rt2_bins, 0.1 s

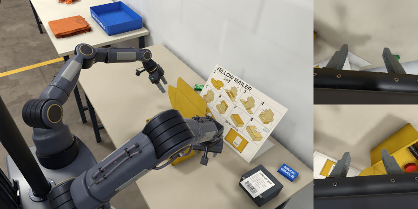R 583 -146 141, 21 20 -96, -75 66 -3, 62. L 692 361 103, 39 -32 -86, 63 77 0, 70. Base. Camera 101 -588 972, 37 64 -67, 87 -50 0

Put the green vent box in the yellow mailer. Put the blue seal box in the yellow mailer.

0 134 113 128 129 128 114 111 128 128 128 128 128 128 94 128 128 128
